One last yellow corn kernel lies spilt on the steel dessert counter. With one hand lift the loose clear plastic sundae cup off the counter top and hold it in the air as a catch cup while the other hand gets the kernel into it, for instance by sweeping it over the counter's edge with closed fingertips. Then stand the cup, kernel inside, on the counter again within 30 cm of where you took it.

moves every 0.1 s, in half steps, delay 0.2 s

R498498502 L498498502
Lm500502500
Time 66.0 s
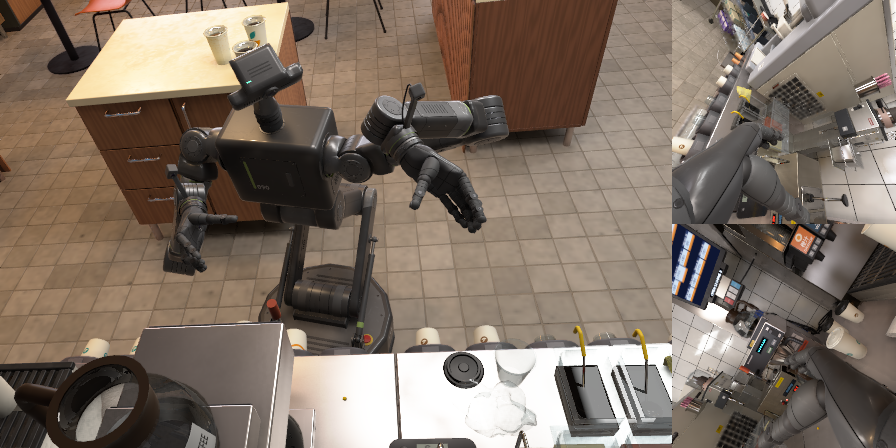C545 R413696438584483448448505415096t515488623i521606624m504606625r487607622l472604602e355775499 L528659405494513401409458500096t515512623i521394624m504394625r487393622l472396602e561678493

Li498500500m500519499r500511501l500502501
Li496500500m500544485r500542494l502524507
Li495500500m502555462r502563467l506554496
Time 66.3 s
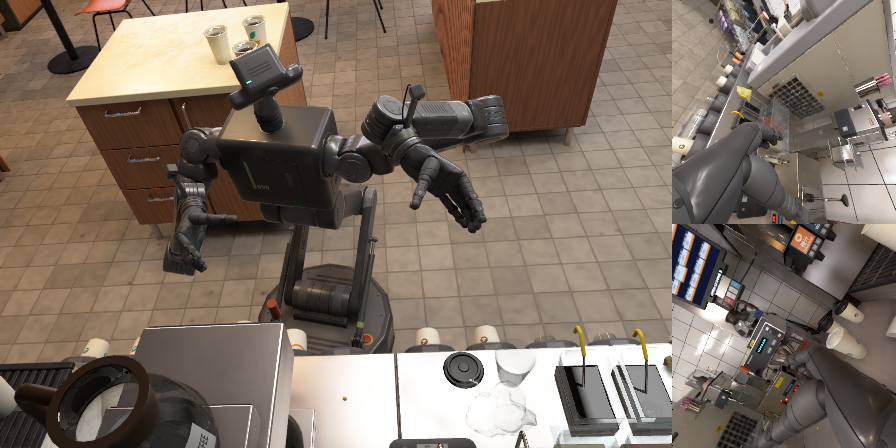C545 R413696438584483448448505415096t515488623i521606624m504606625r487607622l472604602e355775499 L528659405494513401409458500096t515512623i521394624m504399625r487396622l472396603e561678493

Lm502541456r503551448l507561468
Li498500500m502518469l505539455
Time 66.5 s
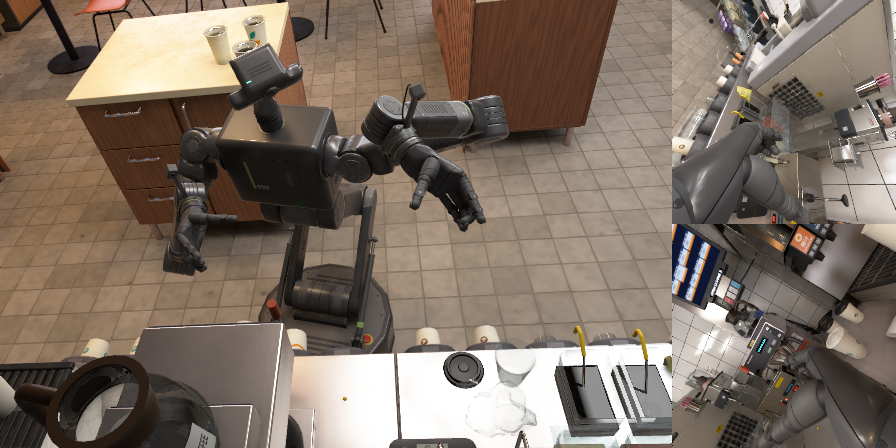C545 R413696438584483448448505415096t515488623i521606624m504606625r487607622l472604602e355775499 L528659405494513401409458500080t515512623i517394624m504439609r488437613l474423609e561678493

Ll501511465
Lm500501494l500499484
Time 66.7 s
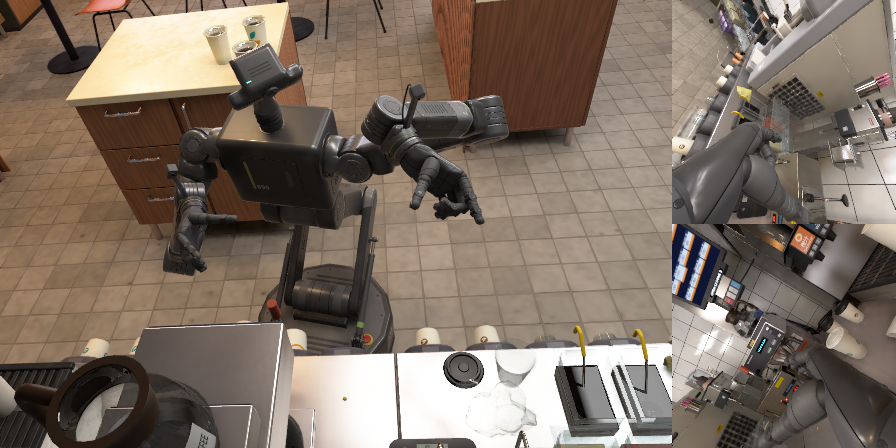C545 R413696438584483448448505415096t515488623i521606624m504606625r487607622l472604602e355775499 L528659405494513401409458500071t515512623i516395624m506456580r490461572l479463570e561678493

Lm500500495r500499495l500499494
Rm500498500
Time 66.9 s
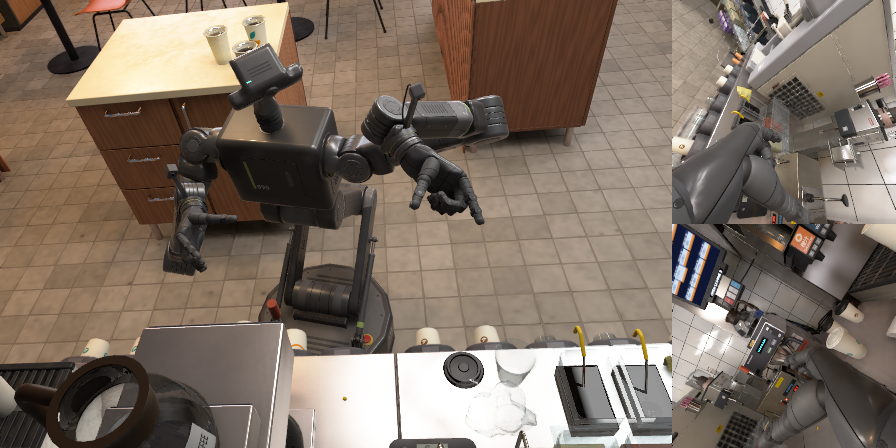C545 R413696438584483448448505415096t515488623i521606624m504606625r487607622l472604602e355775499 L528659405494513401409458500071t515512623i516395624m506457577r490461570l478461562e561678493

Ri498500500m500481499r500489501l500498501
Ri496500500m500456485r500458494l502476507
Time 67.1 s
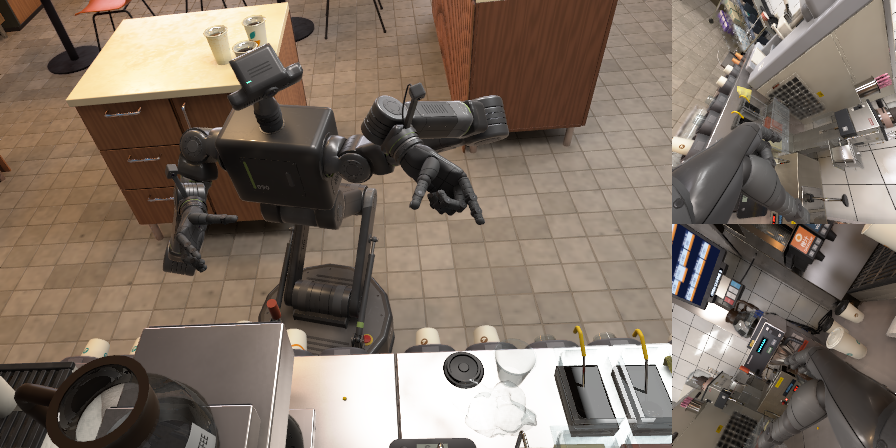C545 R413696438584483448448505415096t515488623i521606624m504606625r487607622l472604602e355775499 L528659405494513401409458500072t515512623i515395624m506457574r490460567l478461561e561678493

Ri495500500m502445462r502437467l506446496
Rm502459456r503449447l507439468
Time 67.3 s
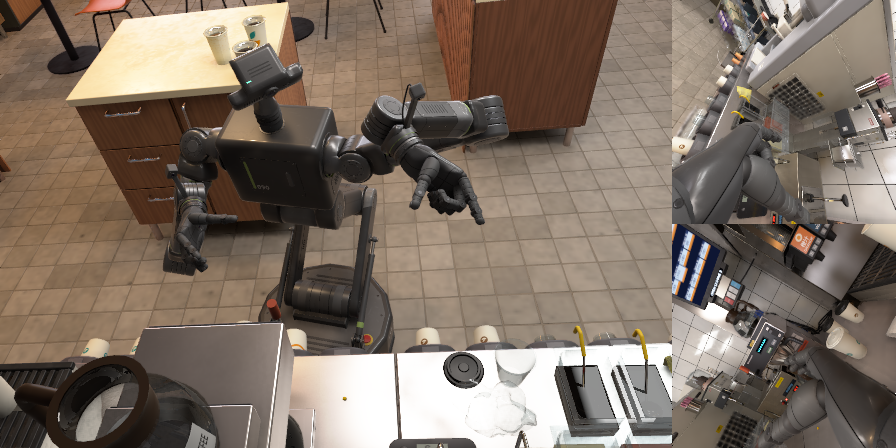C545 R413696438584483448448505415092t515488623i519606624m504584623r487590622l472598605e355775499 L528659405494513401409458500072t515512623i515395624m506457574r490460566l478461560e561678493

Ri498500500m502482469r502477457l505461455
Rl501489465
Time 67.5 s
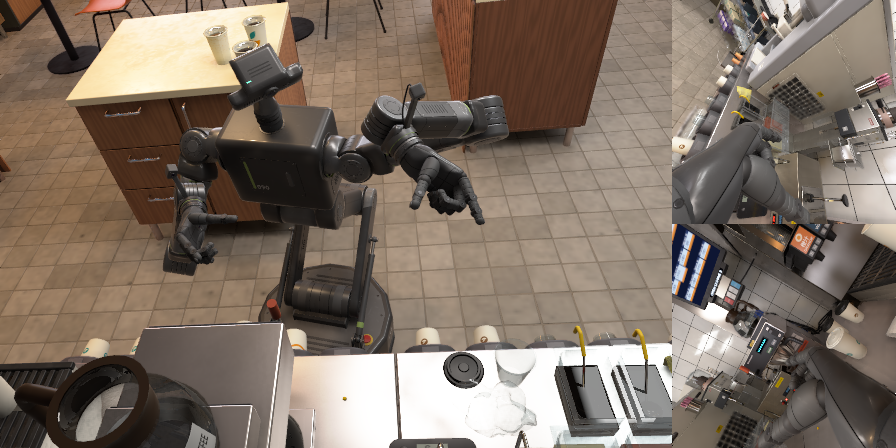C545 R413696438584483448448505415072t515488623i516604624m506545585r490540580l478541587e355775499 L528659405494513401409458500072t515512623i515395624m506457574r490460566l478461560e561678493

Rm500499494r500500496l500500486
Ri500499500m500500495r500501495l500501493
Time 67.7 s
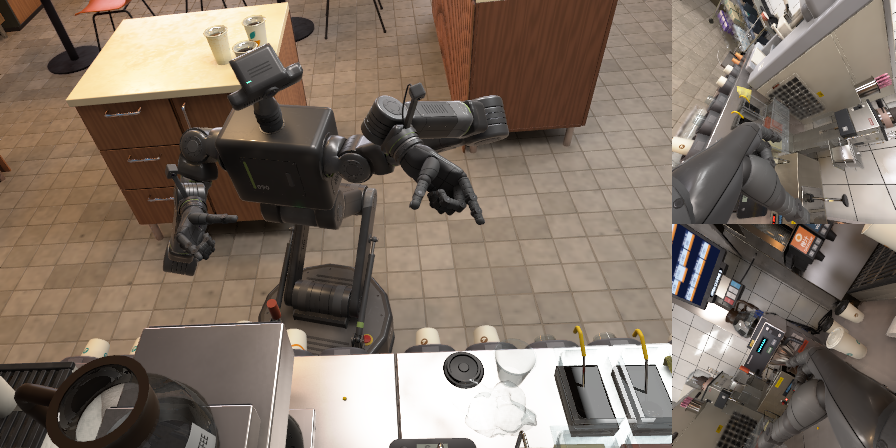C545 R413696438584483448448505415071t515488623i516605624m506543579r490540571l479538566e355775499 L528659405494513401409458500072t515512623i515395624m506457574r490460566l478461560e561678493

R498500498498500502500t500506501i500494501 L494502500502504496500t500494501i500505501
R498502492498498508500t500511501i500489501 L488512498504508492500t500489501i500511501
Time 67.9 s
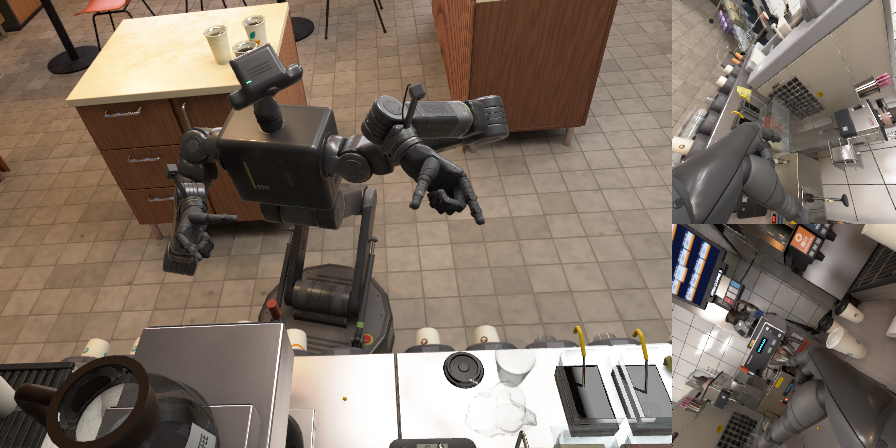C545 R413696438584483448448505415071t515488623i516605624m506543576r490540569l478538562e355775499 L528659405494513401409458500072t515512623i515395624m506457574r490460566l478461560e561678493

R498506484496498514500t500512501i500486498 L480524494506514488500t500488501i500512501
R498508480496496518500t500511499i499486492 L474534491508518484500t500489499i500513495
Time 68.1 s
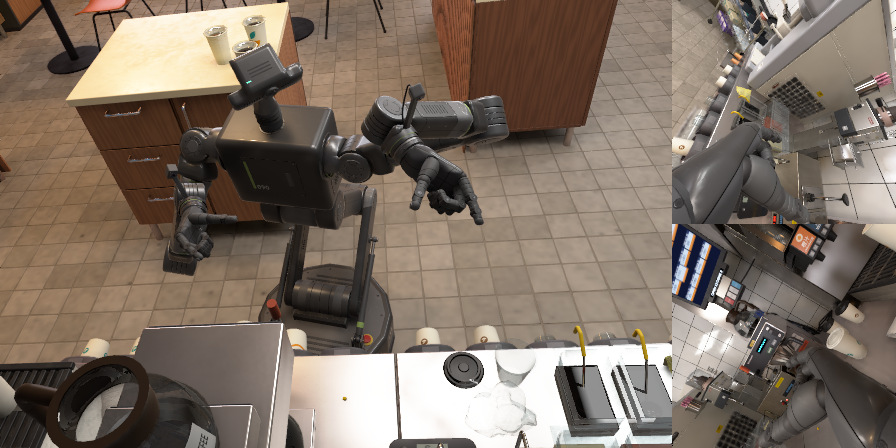C545 R413696438584484448448503414062t515494624i516599625m506543574r490540566l478539559e354775499 L527660405492514401408460502063t515506624i516401625m506457574r490460566l478461560e561679493

R497510474495496522500t500511494i500486485 L470542489511524478500t500489493i500513487
R497512472495494526500t500513485i501489485 L466548487513528474500t500488485i500513483
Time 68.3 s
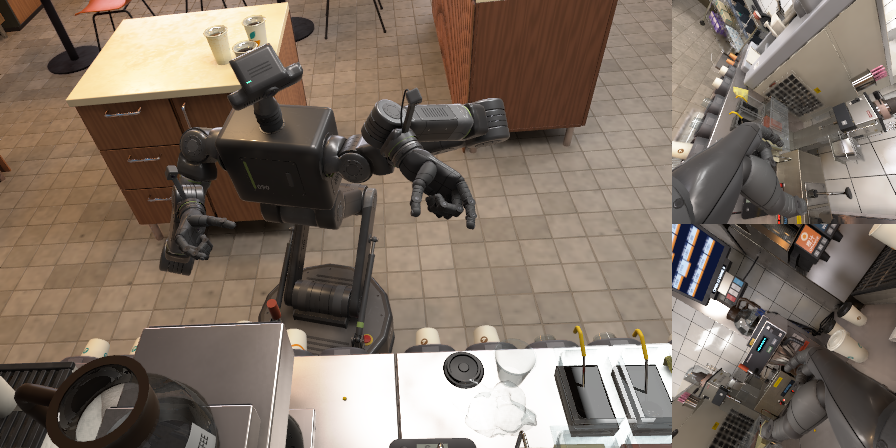C545 R413698435586490450450498414046t515503624i515585620m506543574r490540566l478539559e352773499 L524664404486518403406466507047t515497624i516412623m506457574r490460566l478461560e562681493

R495512476493494530500t500511484i501490491 L464552487515530474500t501489484i501510488
R496514484493494532500t500508488i501490497 L462554485515530472500t501491489i501510495
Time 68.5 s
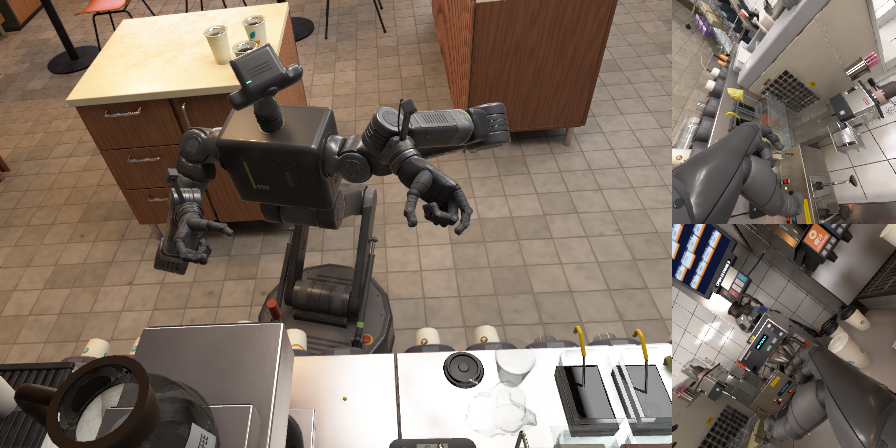C545 R413699433587494451451494413036t516510618i516579611m506543574r490540566l478539559e348771498 L522668403480522405405472513037t516490618i516420613m506457574r490460566l478461560e563684492

R496516496493492532500t501510495i501489500 L462554487515530472500t501488495i501510499
R498518504493492532500t502510498i501495500 L462554487513530472500t501490498i501505499
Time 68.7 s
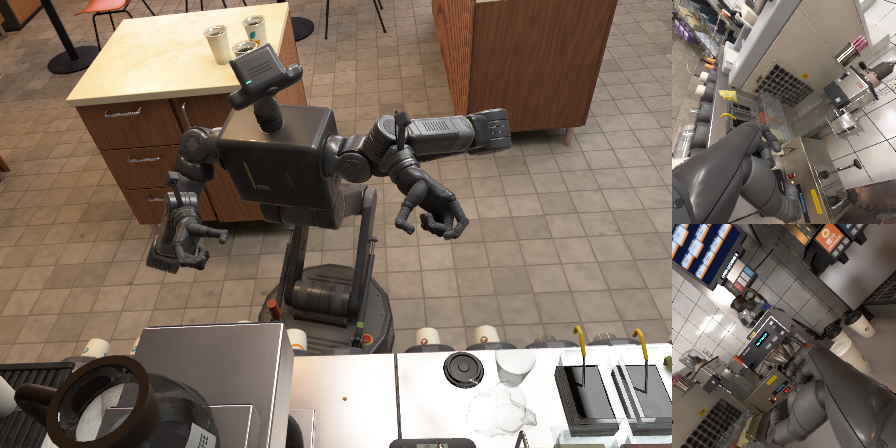C545 R413701431588505453455485412025t516517607i517571608m506543574r490540566l478539559e343768499 L517675401472531409404482523026t516483607i516427608m506457574r490460566l478461560e563686491

R496516510493494532500t501506500i500499500 L462552487513530474500t501491499i501505500
R498516510493494534500t500505498i501494497m500500499r500500498l501500499 L460552485515532474500t500501499i501503499r500500499l500500499
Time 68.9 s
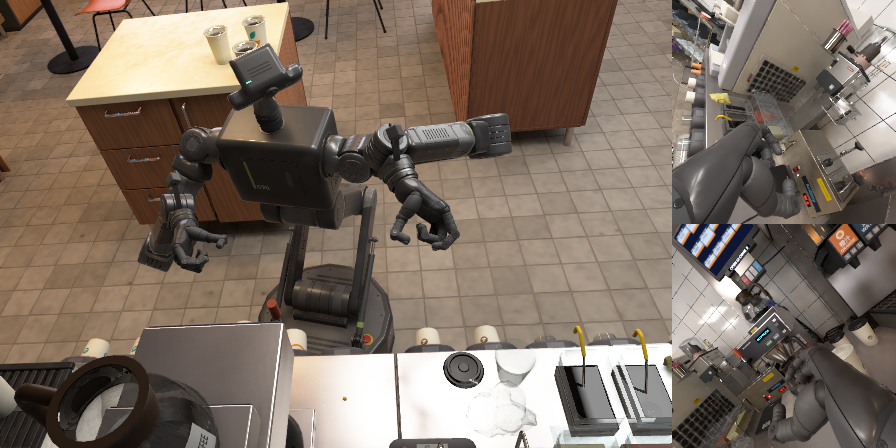C545 R413703431589511455458480412018t517522607i517567608m506543574r490540566l478539559e339766499 L514679400468536412405487530018t517477607i517431608m506457574r490460566l478461560e564689491

R498516512493494534500t499496500i500498500m500500501r500499500l501500500e454462507 L460552485515532474500t500495498i502511496m500500497r500500497l501500497
R498518510493492532500t500501500m500500501r500500501 L460552485515530472500t500502500i500501500m500500501r499500500l501500500
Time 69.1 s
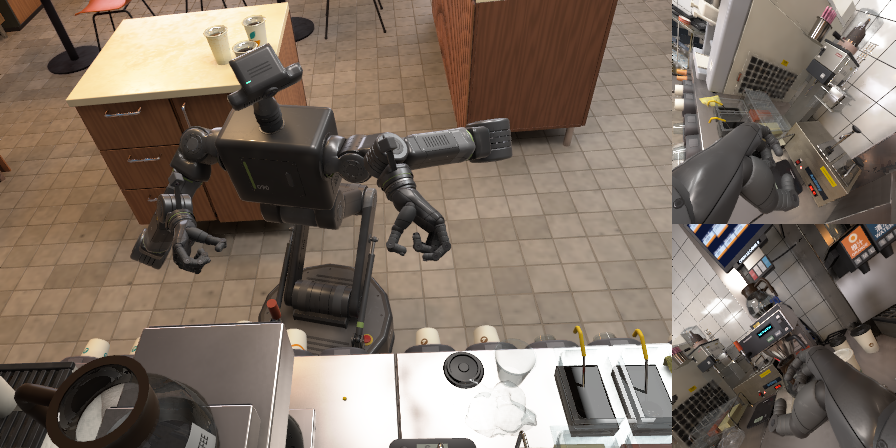C545 R412705432588519456462473411015t517525606i517567607m506543574r490540566l478539559e335763500 L510684399463543418408494539014t517474606i518433608m506457574r490460566l478461560e564690490

R498518512493492532500t501502501r500500501 L460554485513530472500t500498501m500500501r500500501
R500518510493492532500 L460552485513530472500t500498500i499501501m500500501r500500501l500500501
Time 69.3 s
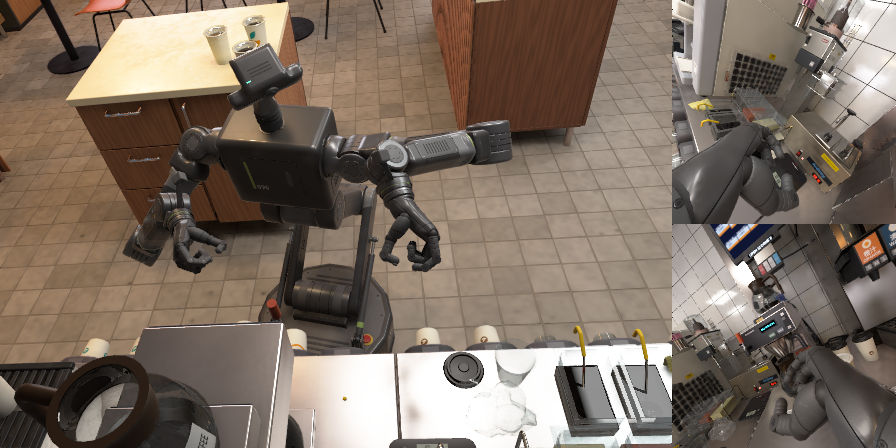C545 R412707433586528458467467411016t516524606i517565608m506543574r490540566l479539559e330759501 L507690398459551424412500548010t517473605i519438605m506457572r490460565l479461558e564691489

R500516510493494532500t501504499i501495498m500500499r500500499 L460554485515530472500t501490497i502510496m500500497r500500497l500500498e496494488
R502516510493494532500t500501500i500500499m500501500 L460552485515530472500t500499500i500501500m500499500r499500500l500499500e490484484
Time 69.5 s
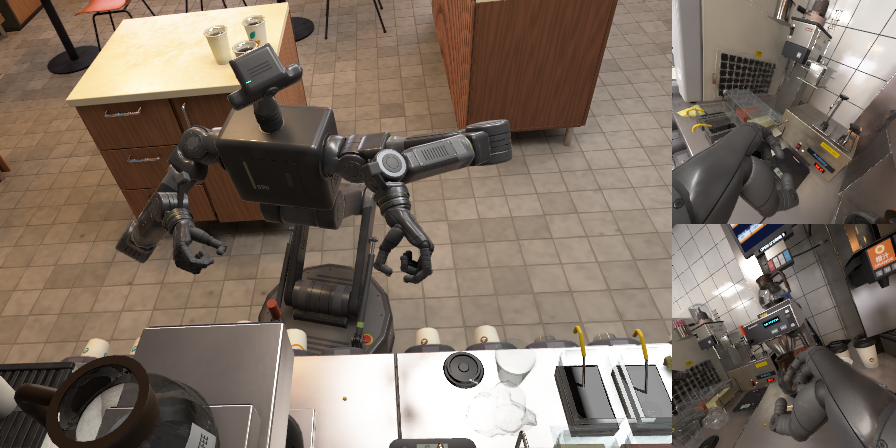C545 R413710434583538460475461411012t517527607i517566608m506543574r490540566l479539559e327756502 L502697396457560433419507558010t517472606i518437607m506457574r490460566l479461560e564690489

R502516510493492532500i500501500 L460552485515530474500i499495501m500500501r500500501l500500501e488478484
R500516510491492534500m500500501 L458550483513532474500m500500502l500500501e482466484
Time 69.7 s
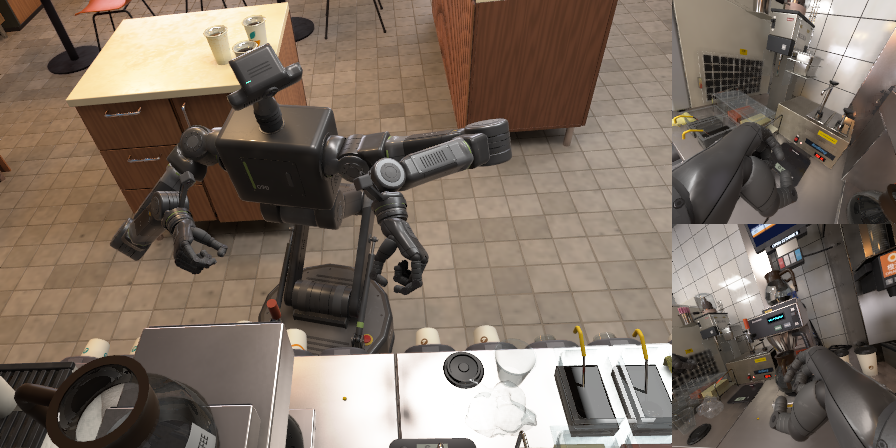C545 R413711435580544460479458412010t518528606i518563607m506543574r490540566l479539559e325753501 L499701395456565438424510564003t518468605i519442605m506457572r490460564l479461558e563689487

R500518508493492532500 L458552485513530474500i499497501e478464481
R500518508493494532500 L458554485513530472500
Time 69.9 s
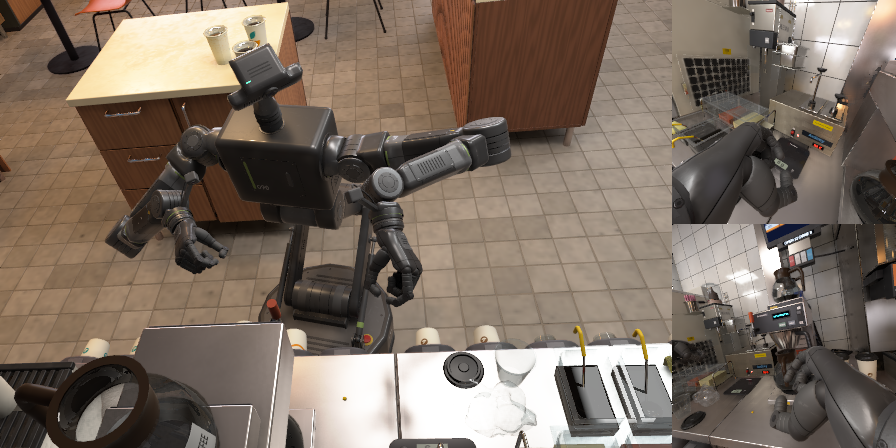C545 R413713435576551461486454413011t517528607i518566608m506544574r490540566l479539559e323750502 L495707394456572446432513572010t517471606i518435607m506457574r490460566l479461560e561685486

R502518508493494532500 L458554485515530472500
R502518508493494534500 L458554483515532472500
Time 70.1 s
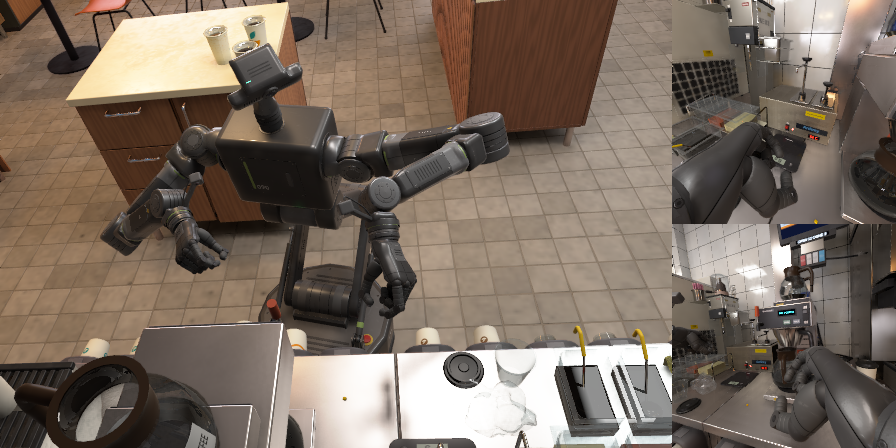C545 R413715436571558461493450413011t517528607i518566608m506543575r490540566l479539559e322747501 L491712392458578454441515579011t517471606i517435608m506457574r490460566l478461560e559682483

R502518508493492534500 L458554485513530474500
R502516506493492532500 L460554485513530474500
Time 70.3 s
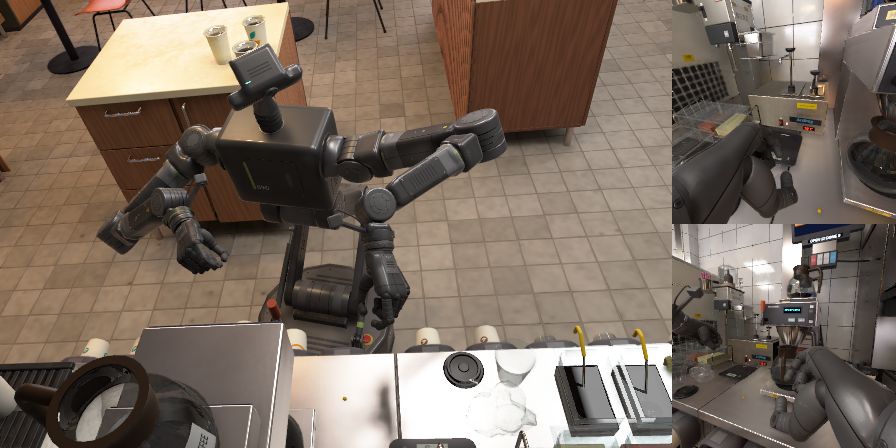C545 R413717436565565461500448415011t517528607i518566608m506543575r490540566l479539559e321745500 L488718391462584462450516585011t517471606i517435608m506457574r490460566l478461560e555677480

R502518506493492532500 L460554483513530474500
R504518506493494532500 L462554483515530472500
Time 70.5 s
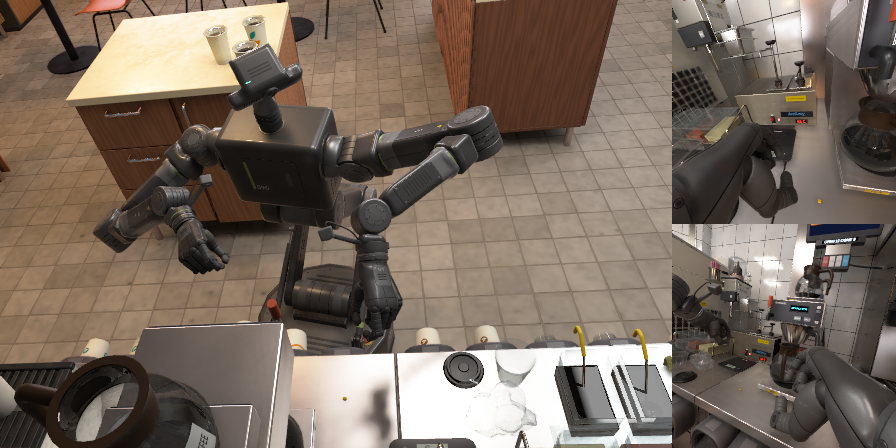C545 R413720437557572461510446416011t517528607i518566608m506543575r490540566l479539559e320742500 L483725389467590471463516592011t517471606i517435608m506457574r490460566l478461560e551674477

R504518506493494532500 L462558483515530472500
R504518506493494532500 L464558483513530474500
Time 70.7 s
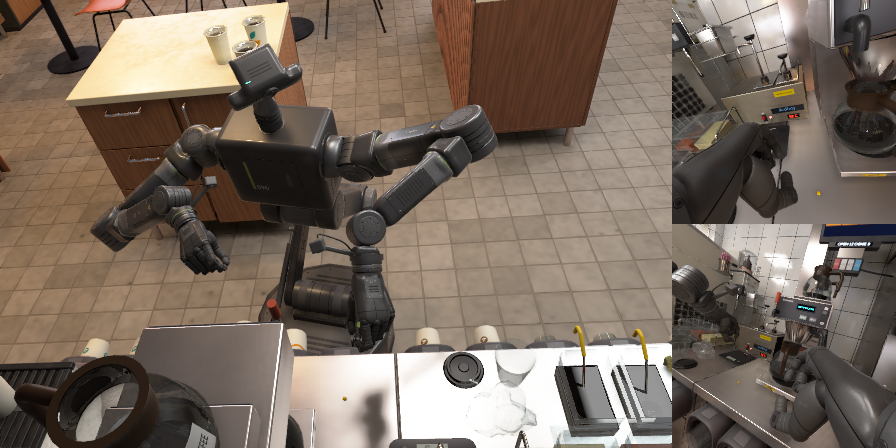C545 R413722437552576460516446417011t517528607i518566608m506543575r490540566l479539559e320740498 L481729388471593477471514595011t517471606i517435608m506457574r490460566l478461560e546671473

R504518506493492532500 L468558483513530474500
R504518508493492532500 L470558481513530474500
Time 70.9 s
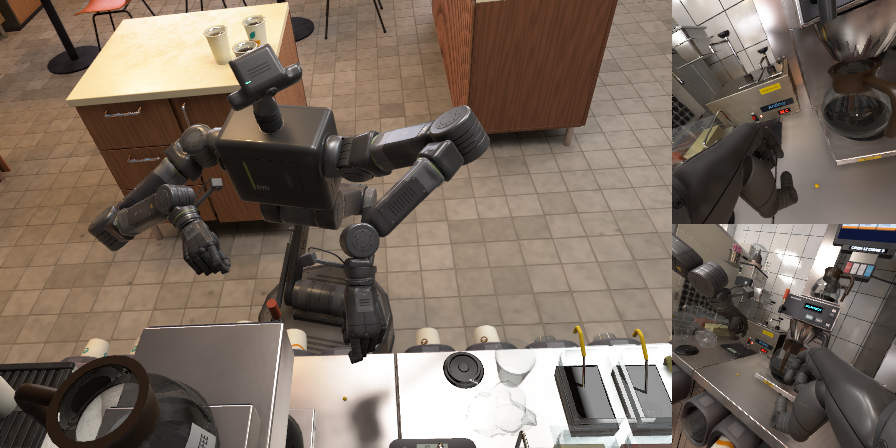C545 R413724437545580460523446419011t517528607i518566608m506543575r490540566l479539559e320738497 L477735386478596485482512598011t517471606i517435608m506457574r490460566l478461560e541669468

R504516510493494528500 L474556481513528474500e453508449
R502514514493496524500 L480554482511526478500e467524453
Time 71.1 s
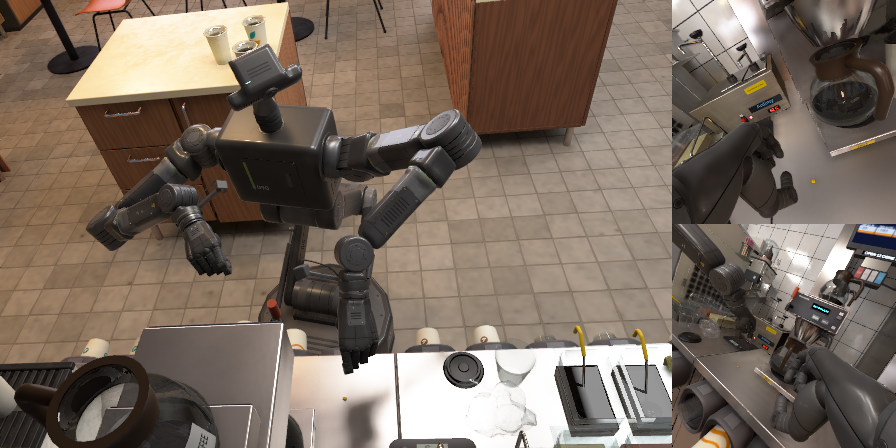C545 R414726438535584459533447421011t517528607i518566608m506543575r490540566l479539559e320736496 L474742384487599492495507600011t517471606i517435608m506457574r490460566l478461560e536667463

R502512516494496520500 L486544486510522482500e477528461
R500510518496496516500 L492534488508518486500e479520470
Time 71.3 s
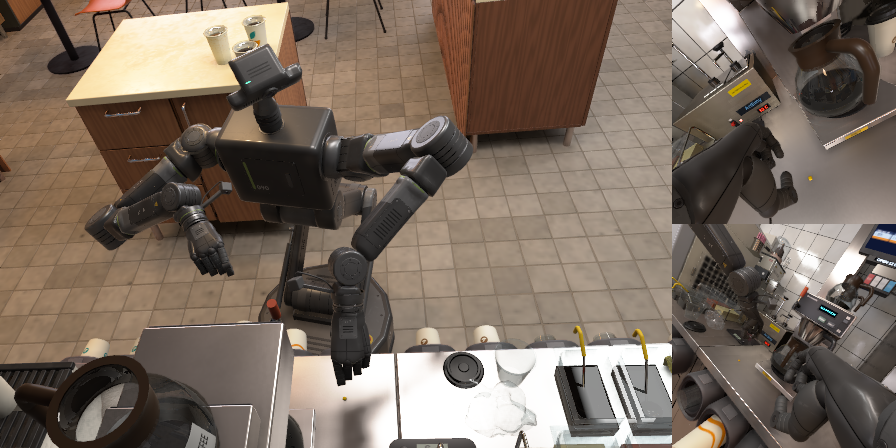C545 R413728439529585457538448423011t517528607i518566608m506543575r490540566l479539559e320734495 L473748382494600497504503600011t517471606i517435608m506457574r490460566l478461560e532669459

R500508516498498510500 L496520492504510490500
hold
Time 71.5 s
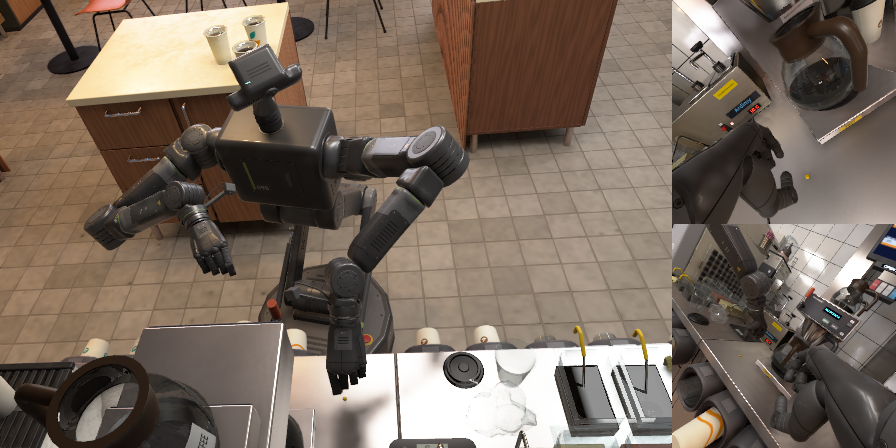C545 R414729440526586456541449424011t517528607i518566608m506543575r490540566l479539559e321733494 L472750382498600499508501600011t517471606i517435608m506457574r490460566l478461560e530671456

L498500502
hold
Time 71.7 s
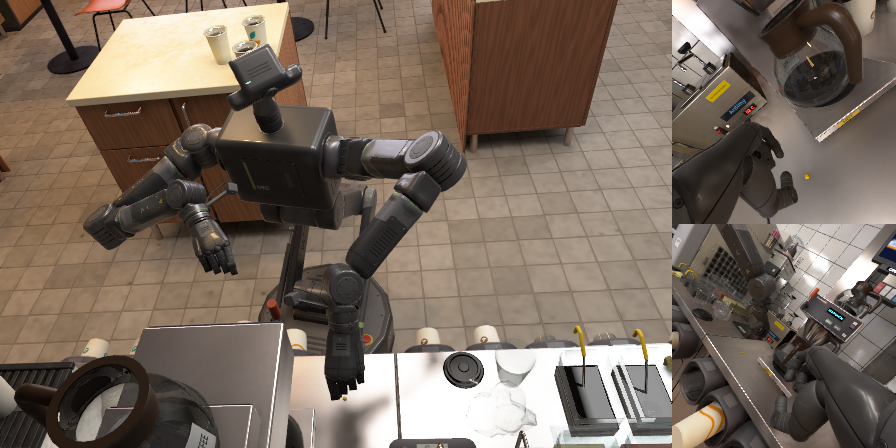C545 R413730441524587456542450424011t517528607i518566608m506543575r490540566l479539559e320733494 L472752381500600500510500599011t517471606i517435608m506457574r490460566l478461560e529672455

hold
hold
hold
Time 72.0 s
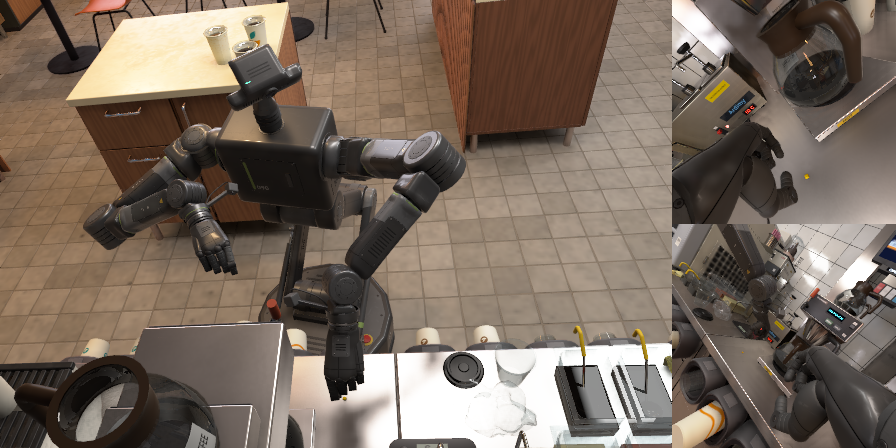C545 R414730441524587456542450424011t517528607i518566608m506543575r490540566l479539559e320733494 L472752381500600500510500599011t517471606i517435608m506457574r490460566l478461560e529672455

R498496502 L498494504
R498496504
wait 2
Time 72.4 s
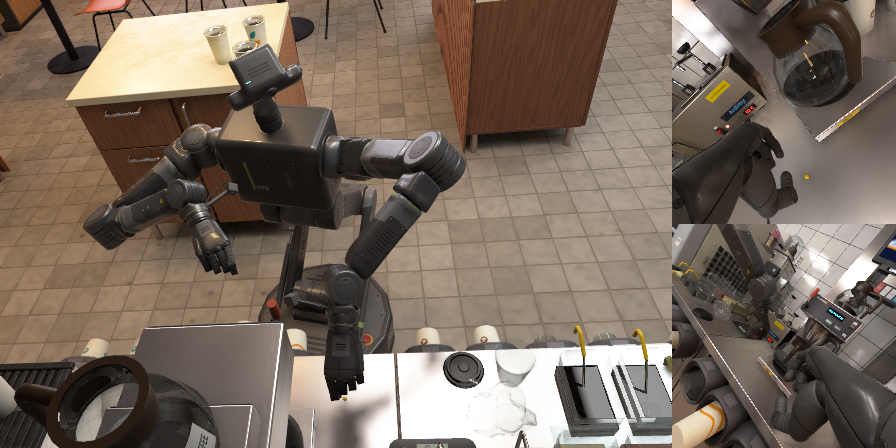C545 R413729441524587456542450424011t517528607i518566608m506543575r490540566l479539559e320733494 L472752381500600500510500599011t517471606i517435608m506457574r490460566l478461560e529672455

hold
R500498502 L500514502500504500500
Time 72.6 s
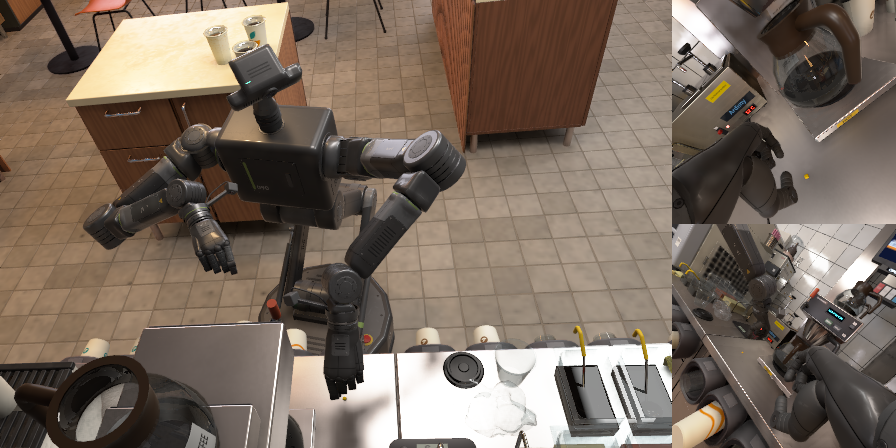C545 R413729441524587456542450424011t517528607i518566608m506543575r490540566l479539559e320733494 L472751381500600500510500599011t517471606i517435608m506457574r490460566l478461560e529672455

L500532504500508500500
L502554504500512500500
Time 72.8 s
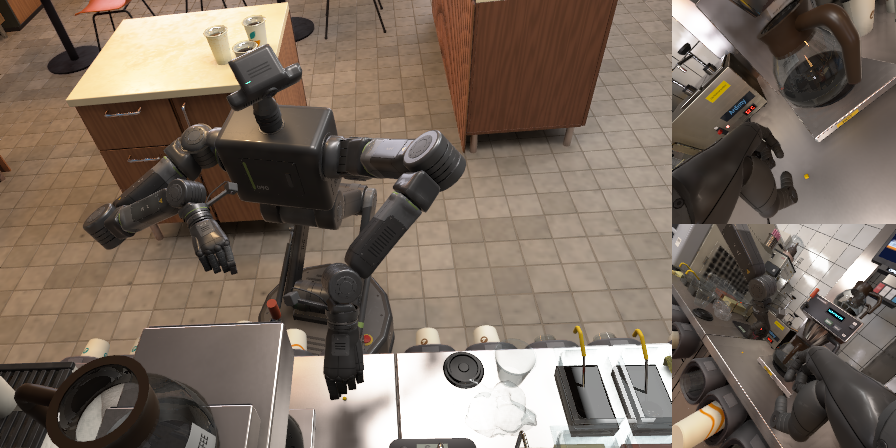C545 R413729441524587456542450424011t517528607i518566608m506543575r490540566l479539559e320733494 L472752381500600500511500599011t517471606i517435608m506457574r490460566l478461560e529672455

L502560504500512500500
L502556504500512500500
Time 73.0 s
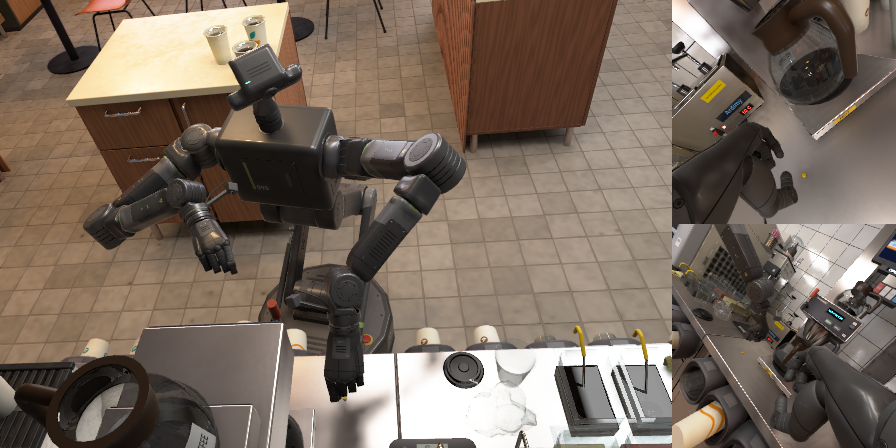C545 R413729441524587456542450424011t517528607i518566608m506543575r490540566l479539559e320733494 L472757381500600500514500599011t517471606i517435608m506457574r490460566l478461560e529674454

L500542504500510500500
L498522504
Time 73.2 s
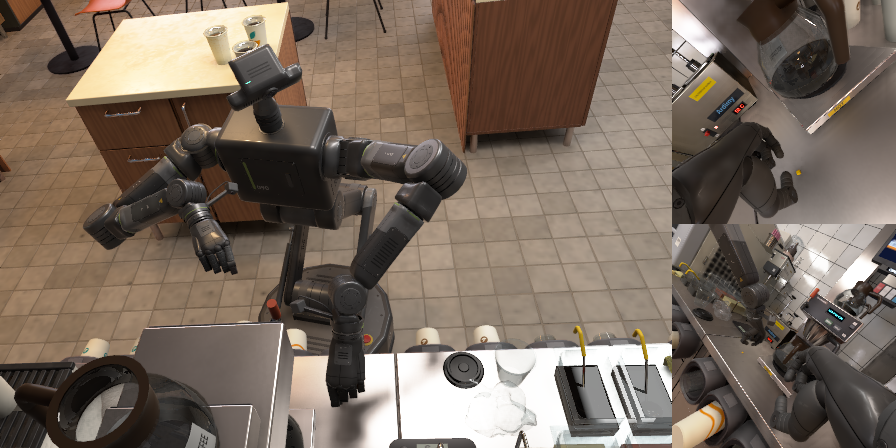C545 R414729441524587456542450424011t517528607i518566608m506543575r490540566l479539559e320733494 L472764382500600500519500598011t517471606i517435608m506457574r490460566l478461560e529676452

hold
hold
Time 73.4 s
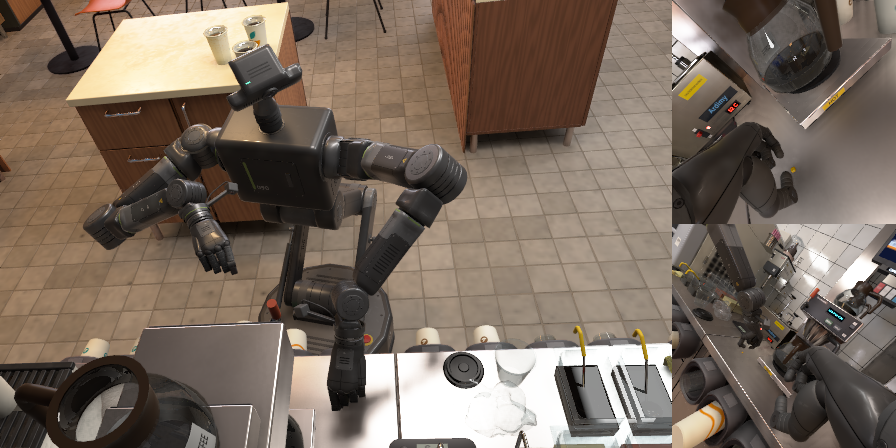C545 R414729441524587456542450424011t517528607i518566608m506543575r490540566l479539559e320733494 L472766382500600500521500598011t517471606i517435608m506457574r490460566l478461560e529678451

hold
L500510502
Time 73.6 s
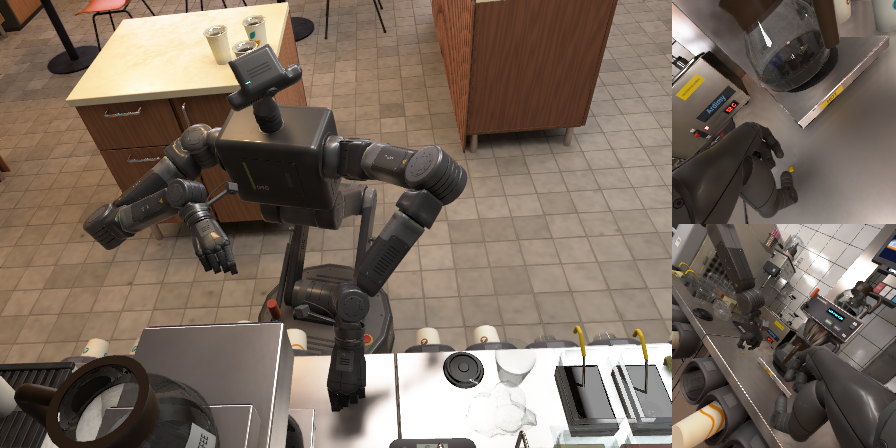C545 R414729441524587456542450424011t517528607i518566608m506543575r490540566l479539559e320733494 L472766382500600500521500598011t517471606i517435608m506457574r490460566l478461560e529678451

L500520504
L500528504
L498524502
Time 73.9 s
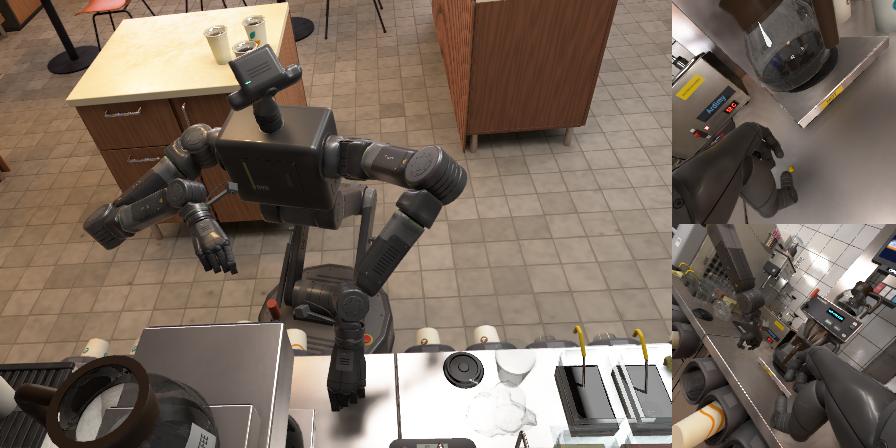C545 R414729441524587456542450424011t517528607i518566608m506543575r490540566l479539559e320733494 L472768382500600500521500598011t517471606i517435608m506457574r490460566l478461560e529679451

L498518502
L498512502
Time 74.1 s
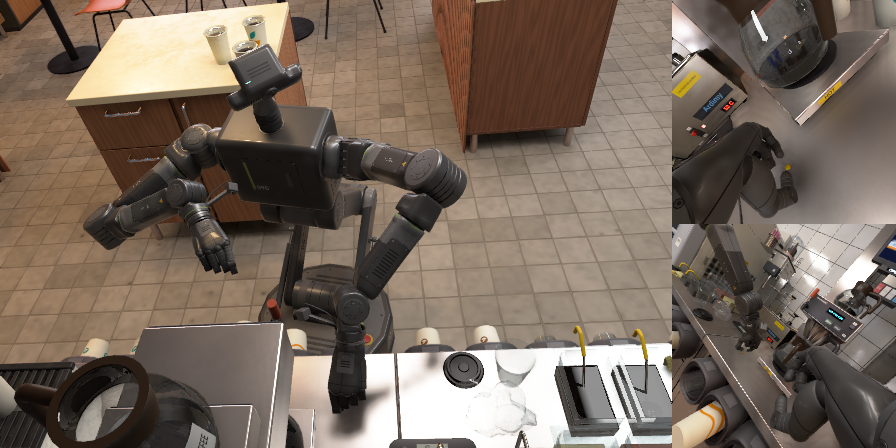C545 R414729441524587456542450424011t517528607i518566608m506543575r490540566l479539559e320733494 L472770382500600500521500598011t517471606i517435608m506457574r490460566l478461560e529680450

hold
hold
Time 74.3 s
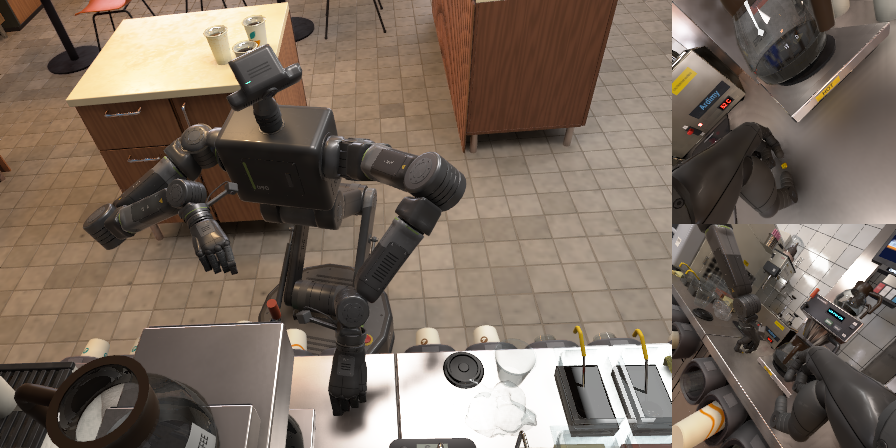C545 R414729441524587456542450424011t517528607i518566608m506543575r490540566l479539559e320733494 L472772382500600500521500598011t517471606i517435608m506457574r490460566l478461560e528681449

hold
L500502502t500497500i500503500
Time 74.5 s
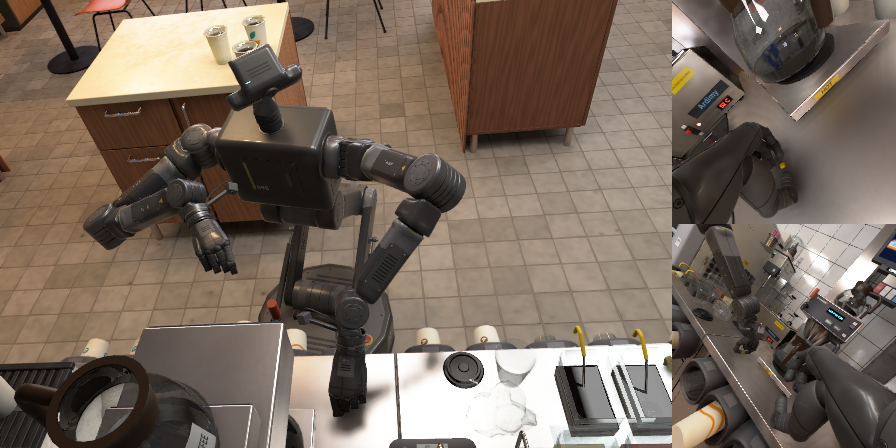C545 R414729441524587456542450424011t517528607i518566608m506543575r490540566l479539559e320733494 L472773382500600500521500598011t517471606i517435608m506457574r490460566l478461560e528681449

L500504502t500495500i500505500
hold
Li500504501
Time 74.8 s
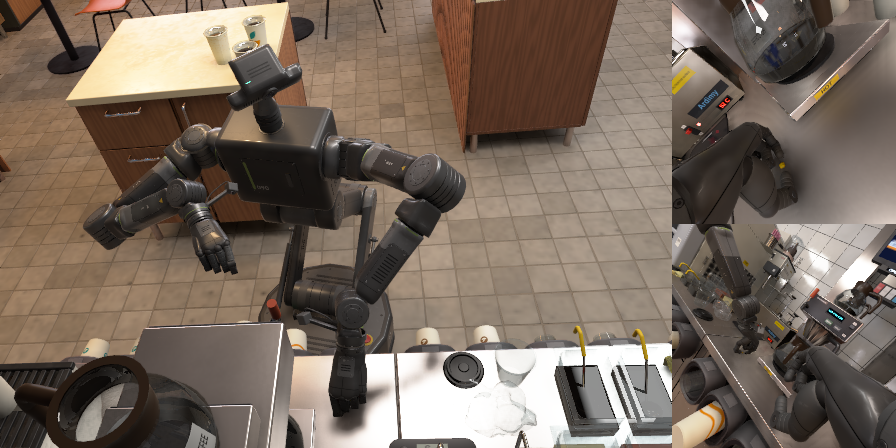C545 R414729441524587456542450424011t517528607i518566608m506543575r490540566l479539559e320733494 L472773382500600500521500598007t517469606i518437607m506457574r490460566l478461560e528681449

Li500504501
L500504504t500499500i500504500
